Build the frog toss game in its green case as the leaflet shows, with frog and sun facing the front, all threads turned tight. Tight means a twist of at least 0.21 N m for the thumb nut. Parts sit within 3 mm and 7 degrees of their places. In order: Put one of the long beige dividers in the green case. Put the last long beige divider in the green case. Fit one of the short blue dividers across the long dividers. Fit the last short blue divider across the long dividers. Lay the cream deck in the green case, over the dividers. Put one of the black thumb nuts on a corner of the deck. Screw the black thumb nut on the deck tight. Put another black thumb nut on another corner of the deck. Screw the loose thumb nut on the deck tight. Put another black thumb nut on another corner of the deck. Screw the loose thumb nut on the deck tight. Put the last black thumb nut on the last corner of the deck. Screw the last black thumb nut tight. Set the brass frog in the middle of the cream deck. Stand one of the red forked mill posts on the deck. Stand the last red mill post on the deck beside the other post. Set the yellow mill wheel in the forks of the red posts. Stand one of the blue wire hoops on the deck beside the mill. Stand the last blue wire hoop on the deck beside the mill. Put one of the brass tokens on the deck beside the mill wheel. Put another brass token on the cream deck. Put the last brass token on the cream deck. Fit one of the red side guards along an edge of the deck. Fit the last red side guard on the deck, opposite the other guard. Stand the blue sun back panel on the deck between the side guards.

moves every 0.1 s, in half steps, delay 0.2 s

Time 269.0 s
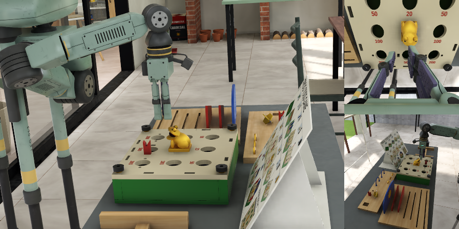C516 R488605616500600500482500402027e400565601

R583516574
R581516575
R583516574e608520505
R582516573e610528509
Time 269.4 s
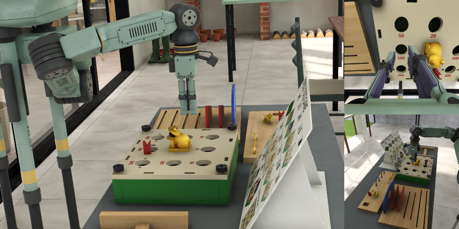C516 R506608632500600500482500402027e419561602

R581518571
R580516573
R581516575
R583516574
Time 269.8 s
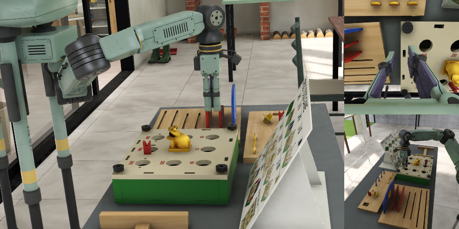C516 R523611647499600500482500402027e442564605

R581516571
R582514573
R582516573
R582516573
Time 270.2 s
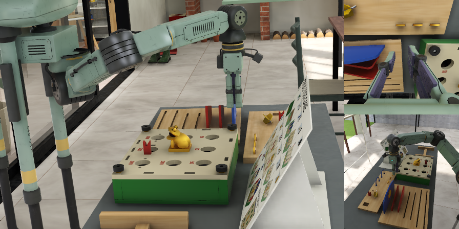C516 R540615663499600500482500402027e462564615

R582516573
R581516571
R582516573
R584518572
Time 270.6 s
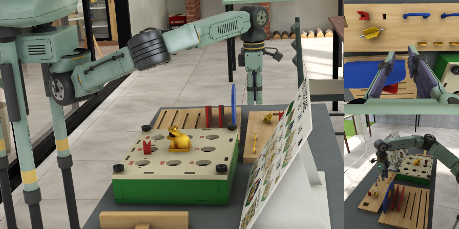C516 R557618679499600500482500402027e479566629

R581524571
R572534561501498497500
R548540542
R526542519
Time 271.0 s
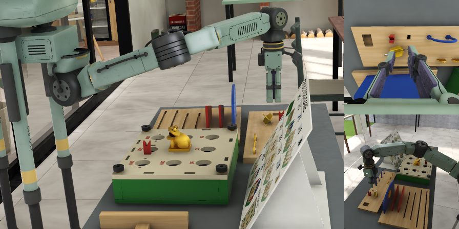C516 R574622694499600500482500402027e494572650

R510528502
hold
hold
R500498500500500500500
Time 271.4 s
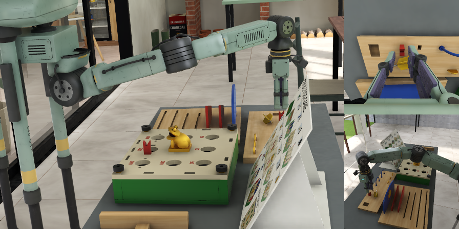C516 R579629698500600500483500401027e498577658

hold
hold
R500514500
R500528500
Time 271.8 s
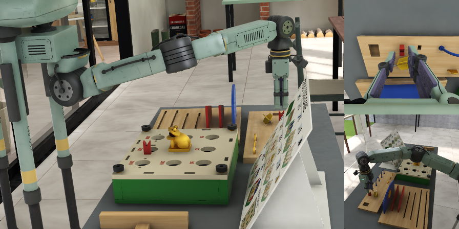C516 R579629698500600500483500401027e498577658

R502538499
R500538500
R500532500
R500522500
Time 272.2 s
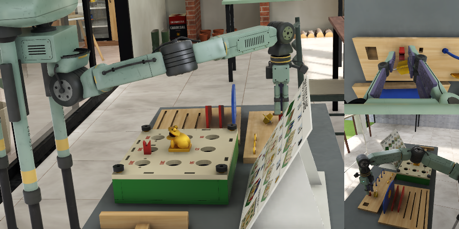C516 R579634698500600500483500401027e499579657

R500510500
hold
hold
R500500500500500500473
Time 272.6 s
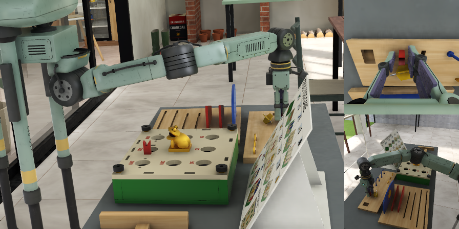C516 R579639698500600500483500401027e499581656

hold
hold
hold
hold
hold
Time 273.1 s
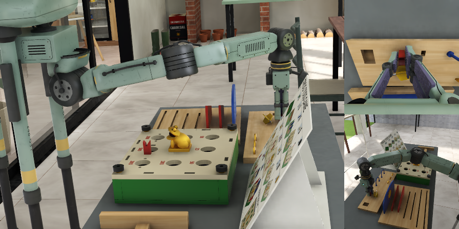C516 R579639698500600500483500401015e499581656

hold
hold
hold
hold
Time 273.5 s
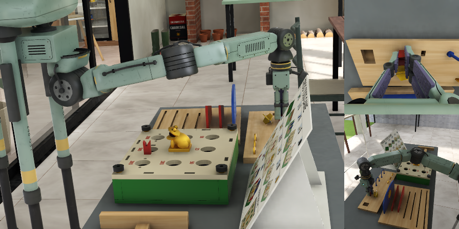C516 R579639698500600500483500401011e499581656

R500482500
R500462500
R498450501
R500452500
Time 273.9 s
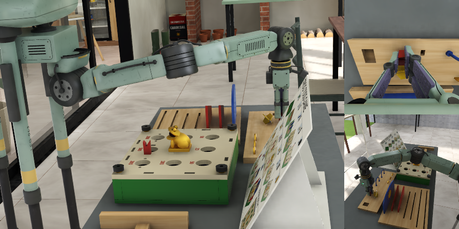C516 R579637698500600500483500401011e499581656

R500472500
R500492500
R500500500
hold
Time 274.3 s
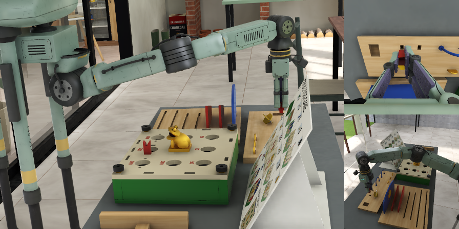C516 R579629698500600500483500401011e498577658

R497498497
R482492484
R462486469
R438478451
R421472439
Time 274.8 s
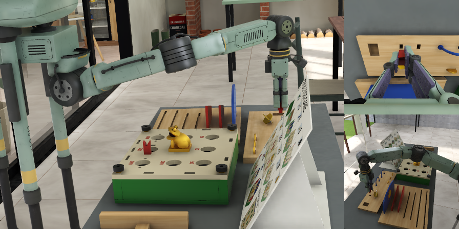C516 R577628697500600500483500401011e497576656

R411468431
R411470431
R408470430
R412470433
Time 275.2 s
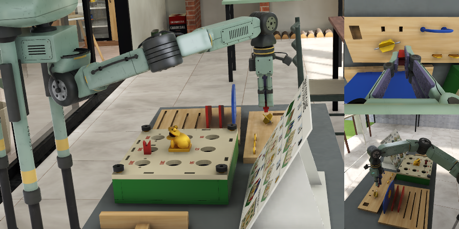C516 R562623685501600500483500401011e486570637

R412470433
R411470431
R411468431499502503500e412490443
R410468429e408492448
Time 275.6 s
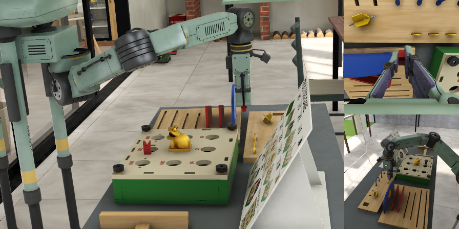C516 R543617671501600500483500401011e468564620

R410470429
R410468429
R410468429
R412470433
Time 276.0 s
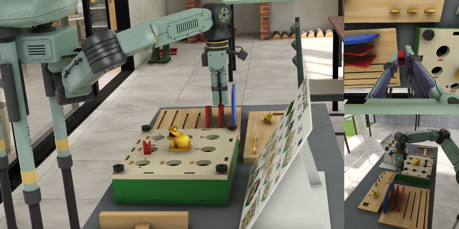C516 R525610657501600500482500402011e449562609

R411472431
R410472429
R408478430
R408484428
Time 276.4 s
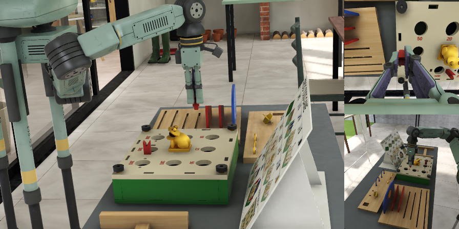C516 R508605644501600500482500402011e427562602

R410498429
R413516430e394524505
R435552449e410518510
R459578468e438528504
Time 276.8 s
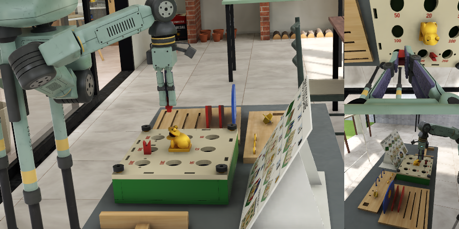C516 R487601627501600500482500402011e405567600

R482578484
R495560494500502500500
R500532500
hold
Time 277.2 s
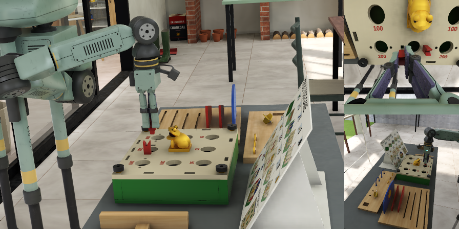C516 R477615620500600500482500402011e391573601

hold
hold
hold
R500508500
R500514500
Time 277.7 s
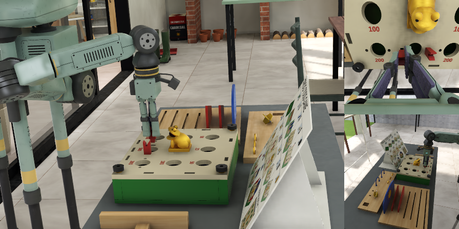C516 R477619620500600500481500402011e390575600

R499518498
R500516500
R500516500
R500516500
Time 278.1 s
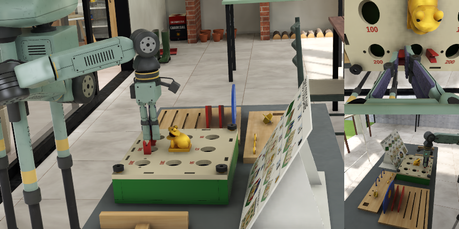C516 R477622619500600500481500402011e390576600

hold
hold
R500506500500500500513
hold
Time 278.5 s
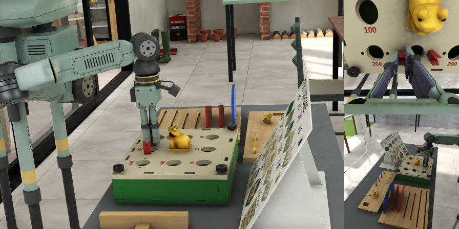C516 R477623619500600500481500402011e390577600

hold
hold
R498498501
hold
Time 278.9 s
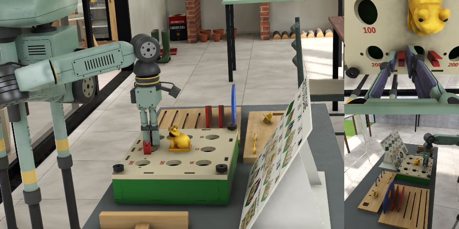C516 R477624619500600500481500402024e390577600

hold
hold
R500476500
R503452501500502500518
R511434510500512500500
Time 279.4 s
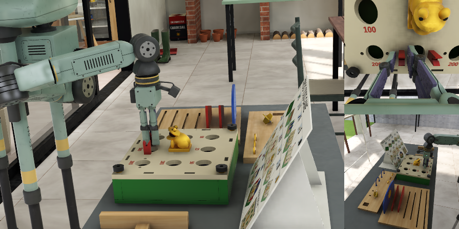C516 R477624620500600500481500402024e390577600

R525432521500522500500
R550448543500528500500
R571470560500528500500
R584488572500526500500e607480493
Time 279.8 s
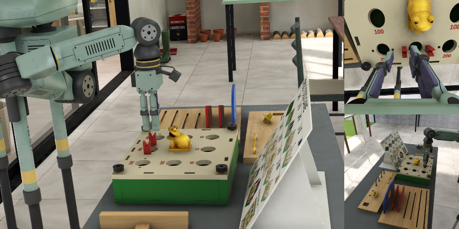C516 R479612622500600500473500404038e393569601

R582498573500526500500e609494494
R584504574502526499500e608488505
R584502574501526497500e610496509
R584502574499526498500e609498516
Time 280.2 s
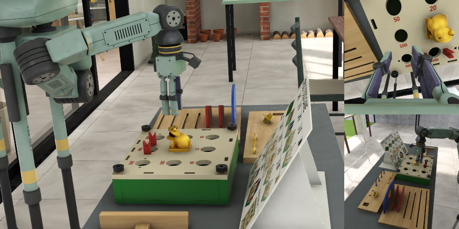C516 R493608634500600500457500410042e414563601

R584502572500528500500e611504522
R583502570500528500500e607508528
R584502574501528497500e603502537
R584504572501526497500e593496545
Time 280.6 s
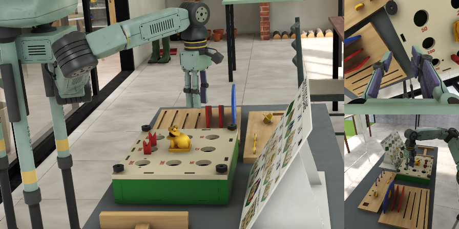C516 R513608651499600500438499421042e437562605

R584502572501528497500e599512547
R583502570499526498500e595516553
R584504572499526498500e588506563
R585504571499524498500
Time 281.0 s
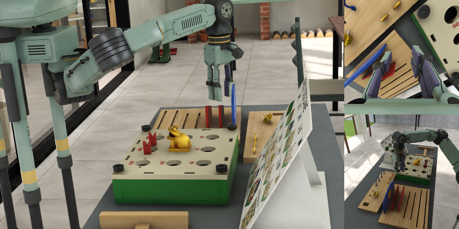C516 R531609666499600500424499435042e459563614

R585506571501524497500
R583514570501524497500
R583522570501526497500
R578534563499530498500
